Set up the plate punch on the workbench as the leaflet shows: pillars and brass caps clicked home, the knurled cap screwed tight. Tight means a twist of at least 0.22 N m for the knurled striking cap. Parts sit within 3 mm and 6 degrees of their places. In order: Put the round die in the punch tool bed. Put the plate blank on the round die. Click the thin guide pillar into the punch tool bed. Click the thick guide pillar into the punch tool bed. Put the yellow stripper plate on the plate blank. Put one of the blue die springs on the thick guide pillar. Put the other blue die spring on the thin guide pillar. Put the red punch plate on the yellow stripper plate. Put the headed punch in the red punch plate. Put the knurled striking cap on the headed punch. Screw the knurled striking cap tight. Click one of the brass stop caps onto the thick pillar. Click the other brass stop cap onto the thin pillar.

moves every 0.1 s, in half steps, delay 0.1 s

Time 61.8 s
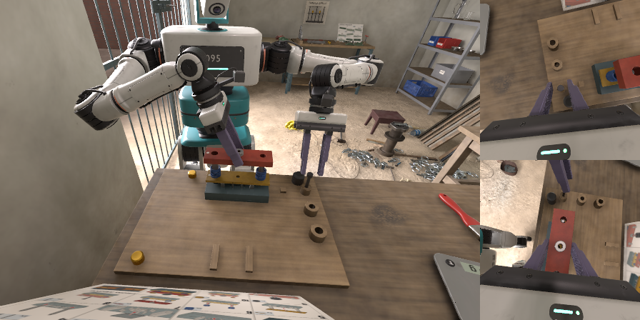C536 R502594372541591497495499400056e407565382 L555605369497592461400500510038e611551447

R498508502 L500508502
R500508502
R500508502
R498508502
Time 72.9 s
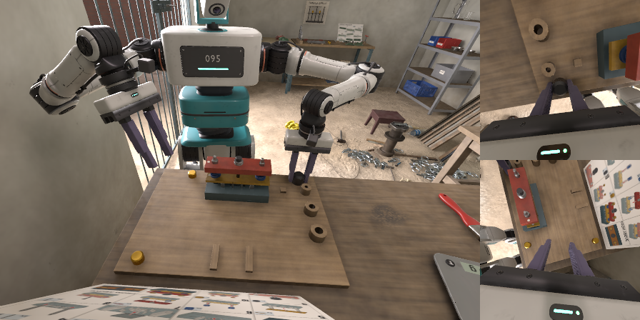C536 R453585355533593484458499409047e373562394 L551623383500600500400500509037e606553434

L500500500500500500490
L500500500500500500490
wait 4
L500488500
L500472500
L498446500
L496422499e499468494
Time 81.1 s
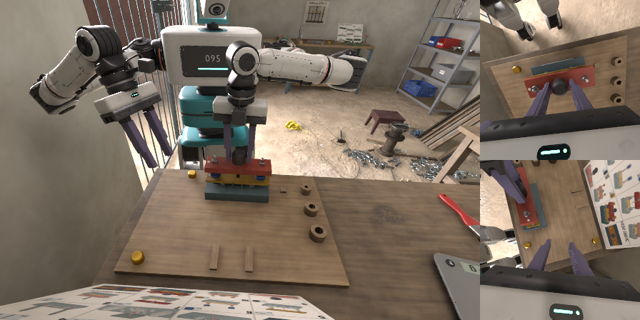C536 R453585355533593484458499409047e373562394 L502596372500600500600500500048e571540398

L500500500500394502500
L500500500500394502500
L500500502500394500500
L500500500500394500500
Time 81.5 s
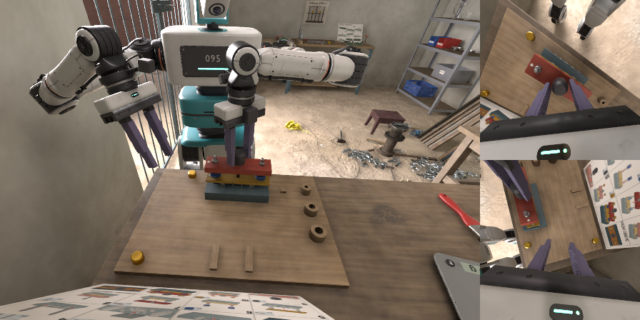C536 R453585355533593484458499409047e373562394 L502596372500600500569500572048e571538398

L500500500500394500500
L500500500500392502500
L500500500500392502500
L500500500500394500500
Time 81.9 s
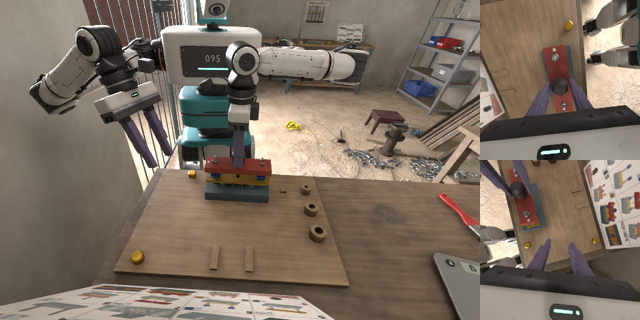C536 R453585355533593484458499409047e373562394 L501596372500600499495501600048e571537399

L500500500500394500500e500486502
L500500500500394500500
L500500500500394502500
L500500500500394502500
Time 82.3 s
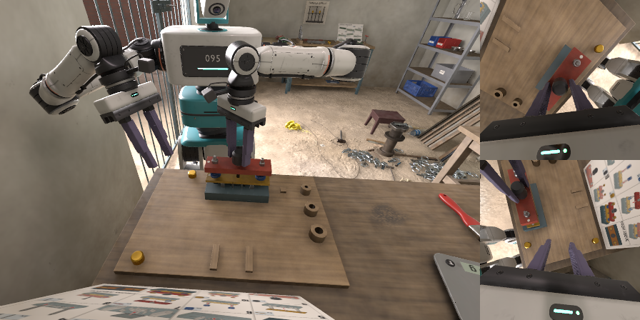C536 R453585355533593484458499409047e373562394 L501596372500600499425501566048e571534399

L502500500500394500500
L500500500500394500500e498486502
L498500500500394500500
L500500500502392500500
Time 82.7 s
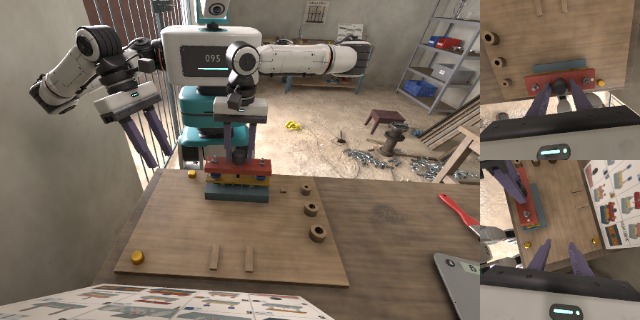C536 R453585355533593484458499409047e373562394 L502596372500600499400500492048e572532399

L500500500500392500500
L500500500500394500500
L500500500500394500500e499482504
L500500500500394500500
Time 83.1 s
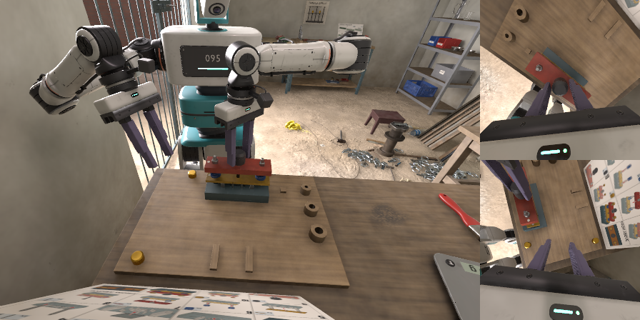C536 R453585355533593484458499409047e373562394 L501596372500600500437500422048e571530400

L500498500500394500500
L500500500500422500500
L500500500500464500500
hold
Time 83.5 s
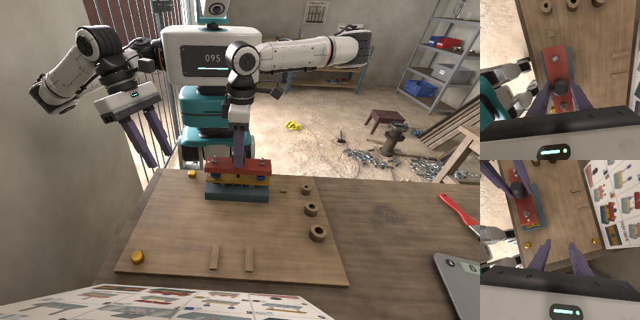C536 R453585355533593484458499409047e373562394 L502596372500600500497500400048e571527400

L500500500500500500460
L500500500500502500460
L500500500500502500460
hold
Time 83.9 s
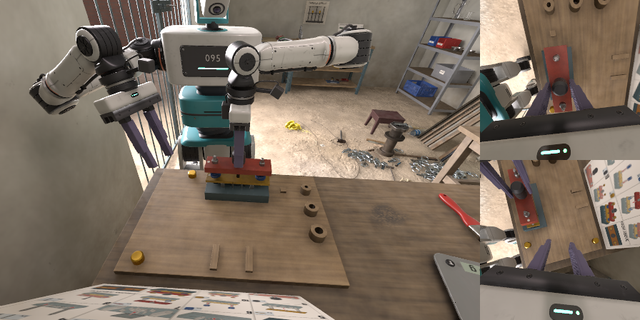C536 R453585355533593484458499409047e373562394 L502596372500600500498500400048e571527400

L500500500500500500460
L500500500500500500490
L500500500500500500490
L500500500500528500490
L500500500500572500500
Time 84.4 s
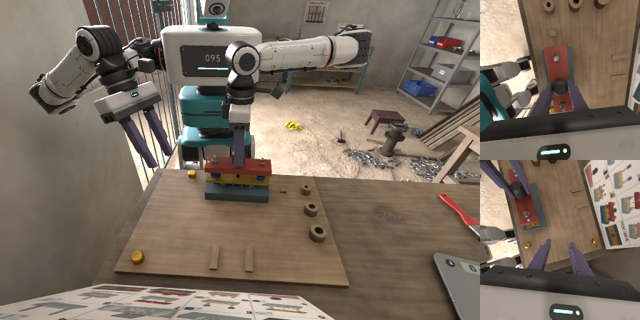C536 R453585355533593484458499409047e373562394 L502596372500600500495500400037e571527400

L500500500500598500500
L500500500500606500500
L500500500500606500500
L500500500500606500500
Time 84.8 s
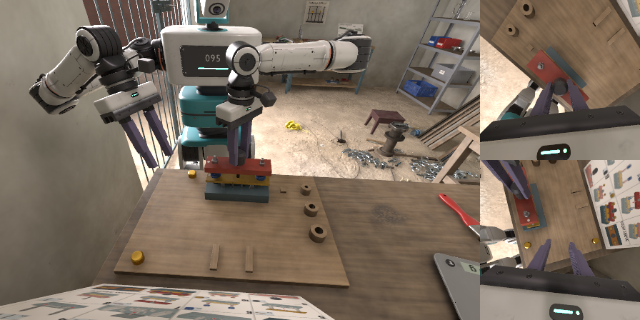C536 R453585355533593484458499409047e373562394 L502596372500600500430500429037e571530400

L500500500500606500500e502504500
L500500500500608500500
L500500500500608500500
L500500500500606500500
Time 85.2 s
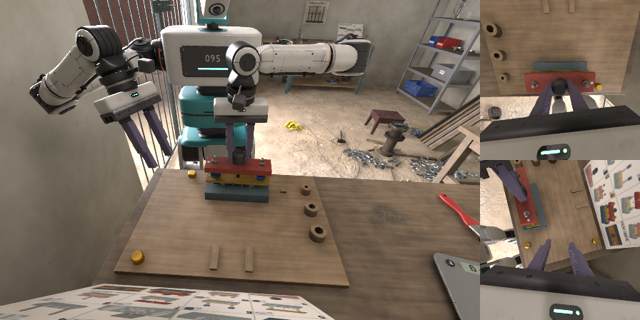C536 R453585355533593484458499409047e373562394 L501596372500600500400500501037e572532400

L500500500500606500500
L502500500500608500500
L502500500498608500500
L502500500498606500500
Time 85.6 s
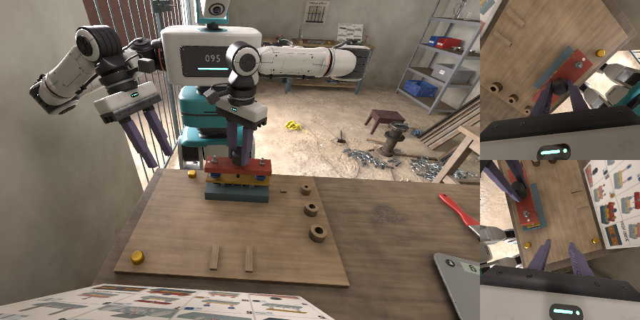C536 R453585355533593484458499409047e373562394 L501596372500600500432500573037e572535399

L500500500500606500500
L500500500500606500500
L500500500498608500500e500502500
L502500500498608500500
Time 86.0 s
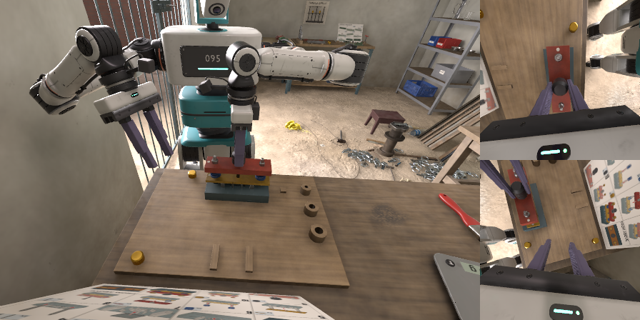C536 R453585355533593484458499409047e373562394 L501596372500600500505500600037e571537398

L502500500500606500500
L500500500500606500500
L500500500498608500500
L500500500498608500500
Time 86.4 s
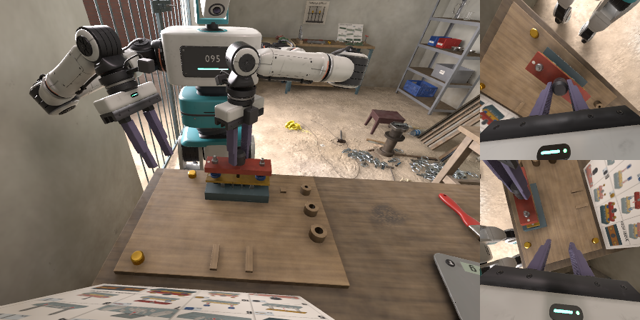C536 R453585355533593484458499409047e373562394 L501596372500600500576500565037e571539398

L500500500500606500500
L500500500500606500500
L500500500500608502500e502502500
L500500500500608502500
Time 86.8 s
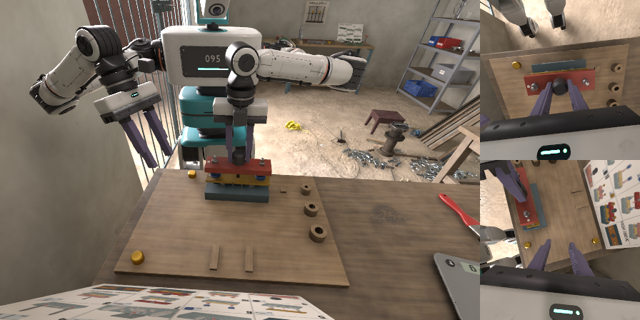C536 R453585355533593484458499409047e373562394 L502596372500600500600500490037e571541398

L500500500500606502500
L500500500500606500500
L500500500500580500500
L500500500500536502500
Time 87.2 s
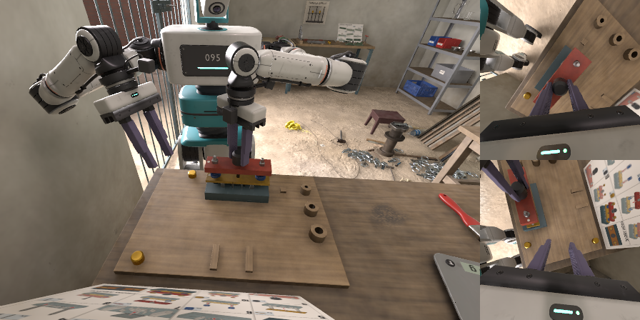C536 R453585355533593484458499409047e373561394 L502596372500600500564500423037e571541398

hold
L500500500500500500500
hold
L500500500500500500511
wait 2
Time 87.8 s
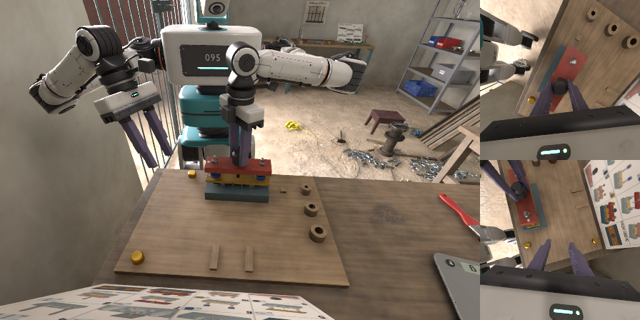C536 R453585355533593484458499409047e373561394 L502596372500600500557500418037e571542398

hold
hold
L500500500500472500500
L500500500500428500500
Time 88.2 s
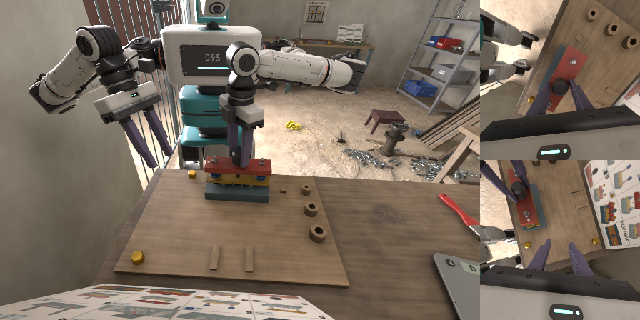C536 R453585355533593484458499409047e373561394 L502596372500600500559500419048e571542398

L500500500500402500500
L500500500500394500500e504490503
L500500500500392500500
L500500500500394500500
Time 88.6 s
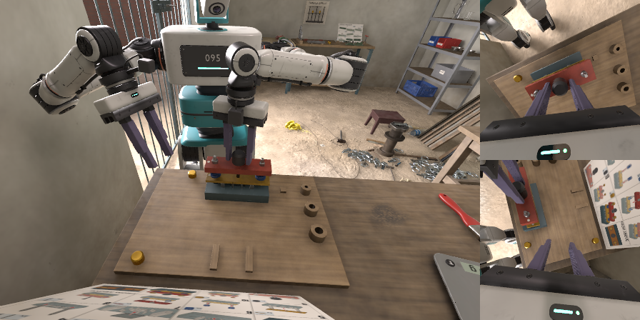C536 R453586355533593484458499409047e373561394 L502596372500600499598499479048e571541398

L500500500500394502500
L500500500500394502500
L500500500500394500500
L500500500500392500500e502488502
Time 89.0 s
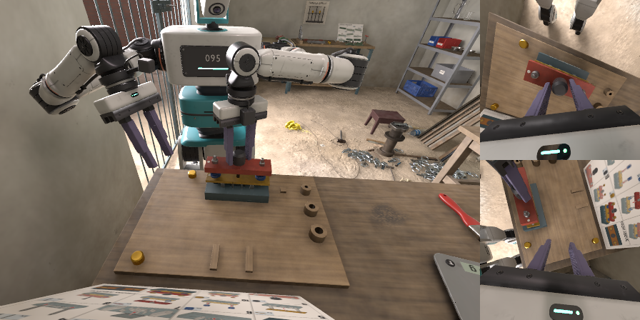C536 R453585355533593484458499409047e373562394 L502596372500600499583500556048e571540398

L500500500500392502500
L500500500500394502500
L500500500502394500500
L500500500502394500500
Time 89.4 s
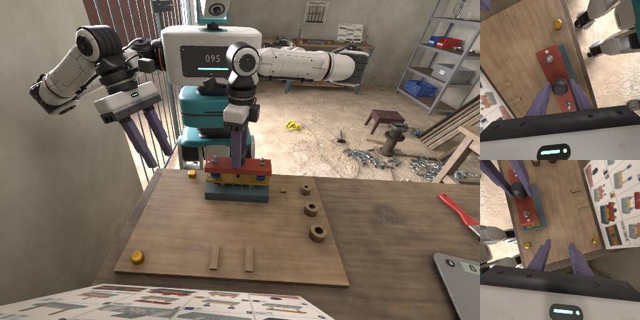C536 R453585355533593484458499409047e373562394 L502596372500600499517501599048e572538399

L500500500500394500500
L500500500500394500500e500486502
L500500500500392500500
L500498500500392500500
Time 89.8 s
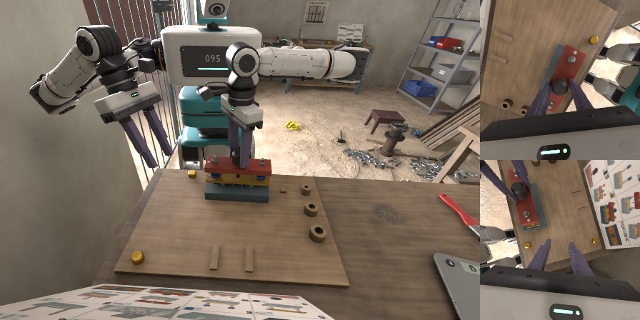C536 R453585355533593484458499409047e373562394 L502596372500600500440500580048e571536399

L500500502500394500500
L500500500500394500500
L500500500500394500500
L500500500500394500500
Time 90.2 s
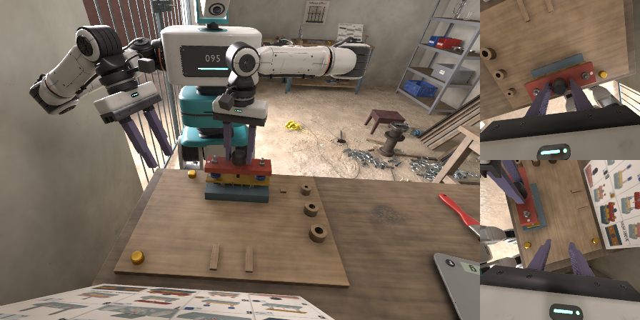C536 R453585355533593484458499409047e373562394 L502596372500600500401500512048e571534399

L500500500500394500500
L500500500500392500500e501482504
L500500500500392500500
L500500500500394500500
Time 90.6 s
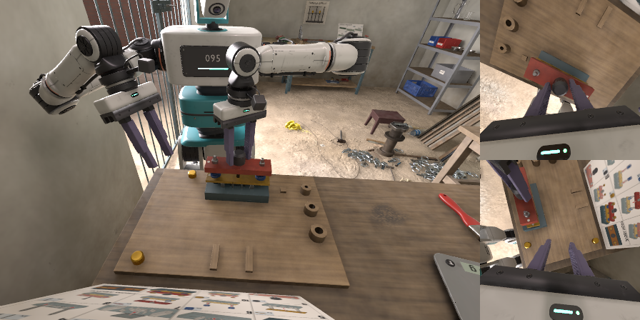C536 R453585355533593484458499409047e373562394 L502596372500600500423500437048e571531400

L500500500500394500500
L500500500500394500500
L500500500500422500500
L500500500500464500500
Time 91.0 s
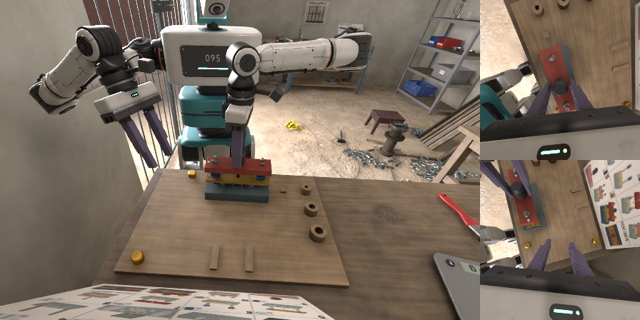C536 R453585355533593484458499409047e373562394 L502596372500600500489500401048e571528400

hold
L500500500500500500460
L500500500500502500460
L500500500500502500460
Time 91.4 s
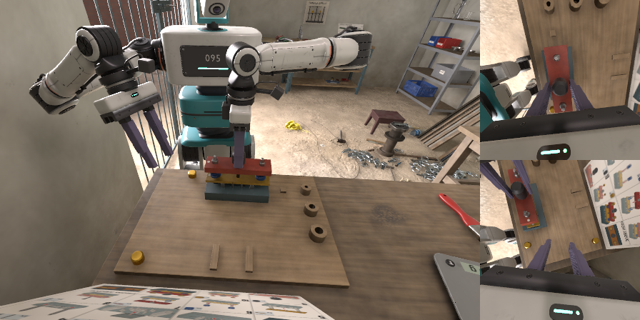C536 R453585355533593484458499409047e373562394 L501596372500600500498500400048e571528400

hold
L500500500500500500460
hold
hold
L500500500500528500500
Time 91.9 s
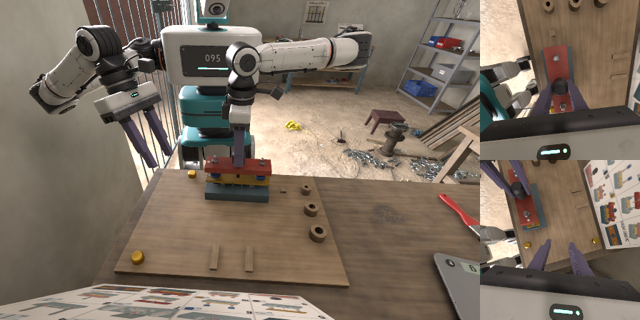C536 R453585355533593484458499409047e373562394 L501596372500600500497500400037e571528400

L500500500500572500500
L500500500500598500500
L500500500500604500500
L500500500500606500500e498508498
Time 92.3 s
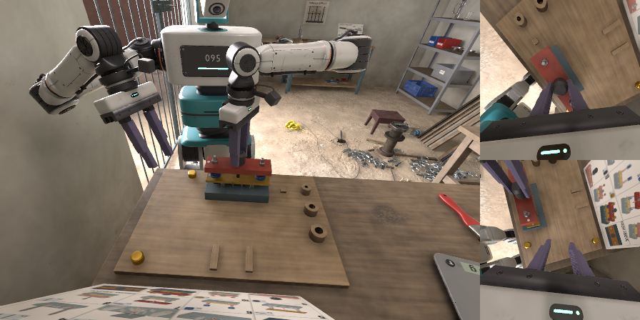C536 R453585355533593484458499409047e373562394 L501596372500600500446500416037e571530400

L500500500500608500500
L500500500500608500500
L500500500498606500500
L500500500498606500500
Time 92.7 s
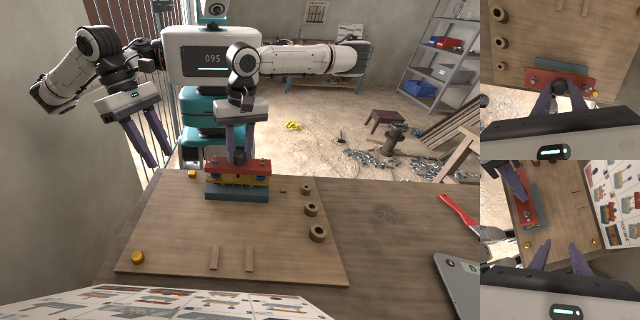C536 R453585355533593484458499409047e373562394 L501596372500600500402500482037e572532399

L500500500500608500500
L500500500500608500500
L500500500500606500500e502502500
L500500500500606500500
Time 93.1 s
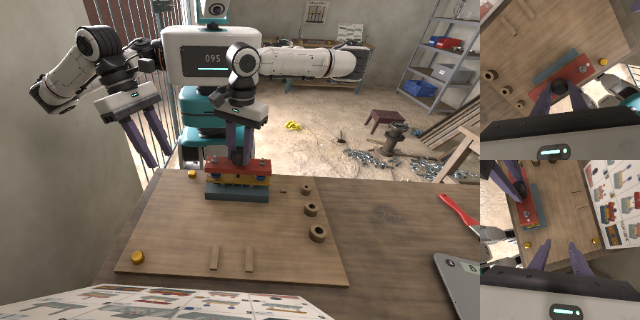C536 R453585355533593484458499409047e373562394 L501596372500600500419500558037e572535399

L500500500498608500500
L500500500498608500500
L500500500500606500500
L500500500500606500500
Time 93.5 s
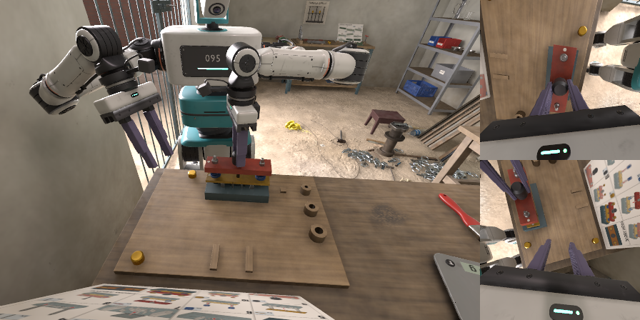C536 R453585355533593484458499409047e373562394 L501597372500600500486500599037e572536399

L500500500498608500500
L500500500498608500500
L500500500498606500500
L500500500500606500500
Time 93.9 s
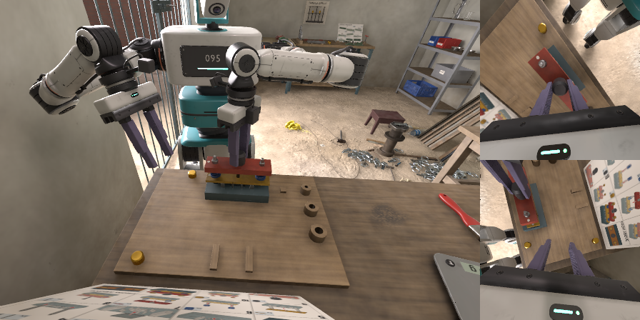C536 R453585355533593484458499409047e373562394 L501597372500600500562500579037e571539398

L500500500500608500500
L500500500500608500500e500500500
L500500500500606500500
L500500500500606500500
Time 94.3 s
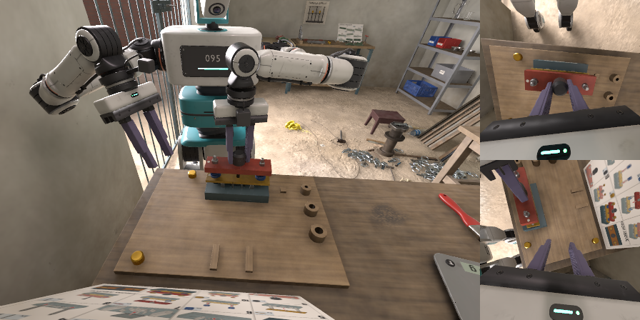C536 R453585355533593484458499409047e373562394 L501597372500600500600500509037e571540398

L500500500500608500500
L500500500500608500500
L500500500500606500500
L500500500500578500500
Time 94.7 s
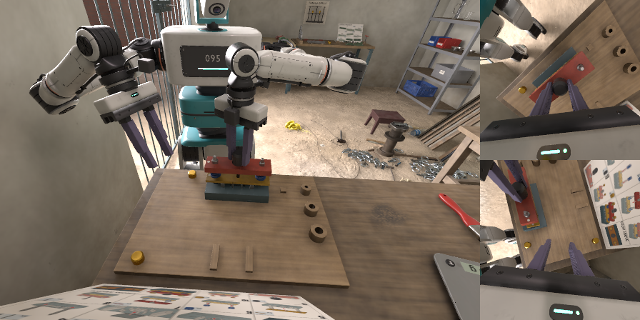C536 R453585355533593484458499409047e373562394 L501597372500600500576500435037e571541398

L500500500500536500500
hold
hold
L500500500500500502511
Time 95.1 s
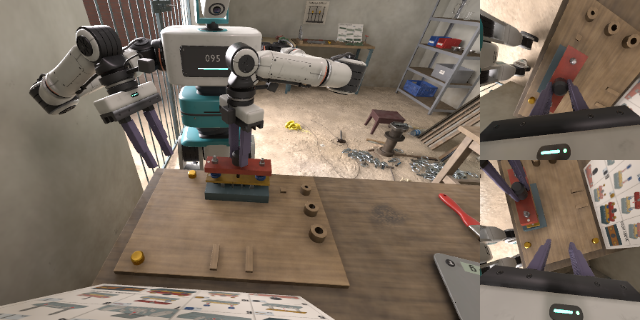C536 R453585355533593484458499409047e373562394 L501597372500600500556500417037e571542398

hold
hold
hold
hold
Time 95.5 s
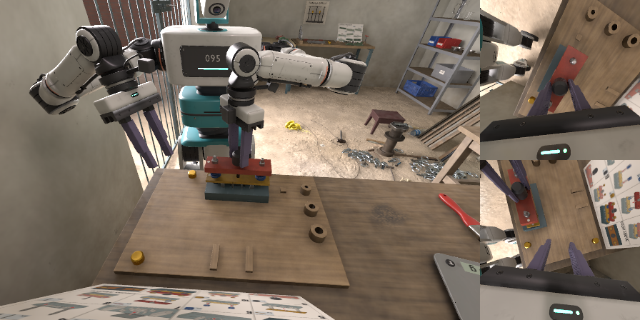C536 R453585355533593484458499409047e373562394 L501597372500600500556500417048e571542398

hold
L500500500500488500500
L500500500500450500500
L500500500500412500500
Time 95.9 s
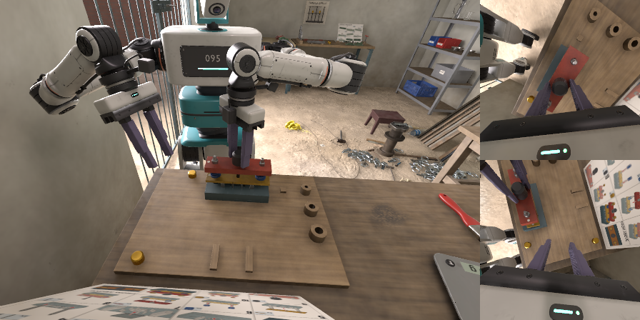C536 R453585355533593484458499409047e373562394 L502597372500600500563500423048e571542398

L500500500500396500500e502486502
L500500500500394500500
L500498500502394500500
L500500500502394500500
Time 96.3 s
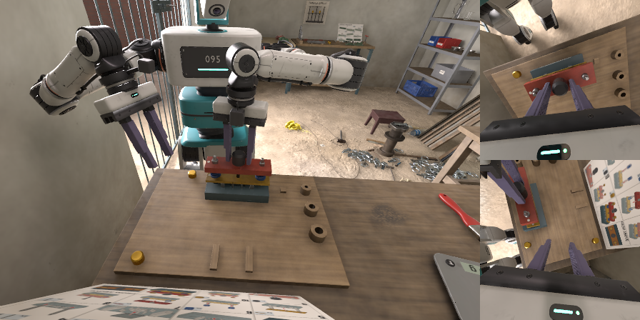C536 R453585355533593484458499409047e373562394 L501597372500600499599500488048e571540398

L500500500500392500500
L500500500500392500500
L500500500500394502500
L500500500500394502500
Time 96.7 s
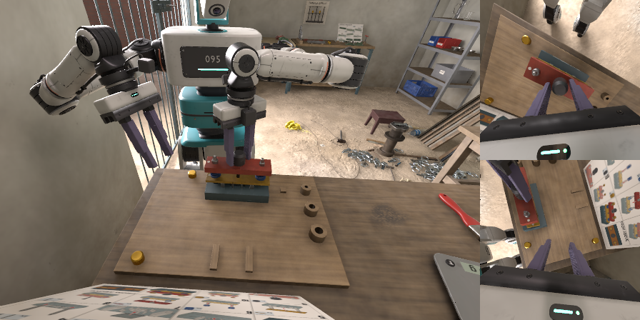C536 R453585355533593484458499409047e373562394 L501597372500600500577500564048e571539398

L502500502500394500500
L500500500500394500500
L500500500500392500500e502486502
L500500500500392500500
